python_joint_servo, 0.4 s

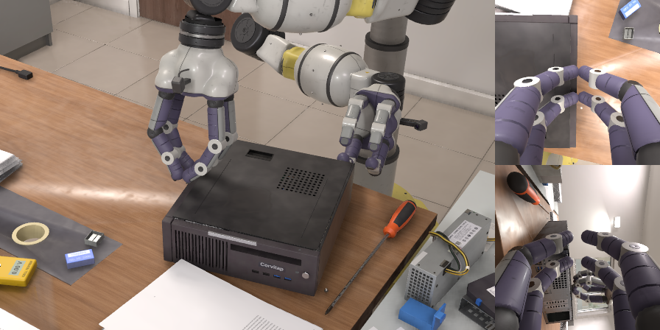R joints 36 -9 -79 81 -60 -62 87, 734 324 111, 94 31 11, -10 -3 99, 14, tips 29 -20 235, 29 20 234, -29 20 234, -29 -22 235. L joints 82 1 -69 40 -124 88 -35, 1011 109 122, 26 9 -96, 33 -95 0, 0, tips 29 13 234, 29 -9 234, -29 -9 231, -29 13 234. Torso joints 591. Camera 1924 924 930, -67 -50 -55, -61 79 2
right.servo_j([0.628, -0.151, -1.375, 1.407, -1.048, -1.076, 1.511])
right.gripper.move(0.014)
right.move_thumb(0.029, -0.020, 0.235)
right.move_index(0.029, 0.020, 0.234)
right.move_middle(-0.029, 0.020, 0.234)
right.move_ring(-0.029, -0.022, 0.235)
left.servo_j([1.434, 0.020, -1.209, 0.704, -2.159, 1.534, -0.612])
left.gripper.move(0.000)
left.move_thumb(0.029, 0.013, 0.234)
left.move_index(0.029, -0.009, 0.234)
left.move_middle(-0.029, -0.009, 0.231)
left.move_ring(-0.029, 0.013, 0.234)
torso.move(0.591)

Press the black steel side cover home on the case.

right.servo_j([0.633, -0.150, -1.374, 1.403, -1.049, -1.067, 1.518])
right.move_index(0.029, 0.019, 0.234)
right.move_middle(-0.029, 0.020, 0.235)
right.move_ring(-0.029, -0.027, 0.237)
left.servo_j([1.430, 0.021, -1.211, 0.707, -2.162, 1.530, -0.610])
left.move_thumb(0.029, 0.012, 0.233)
left.move_index(0.029, -0.007, 0.233)
left.move_middle(-0.029, -0.012, 0.233)
left.move_ring(-0.029, 0.011, 0.233)
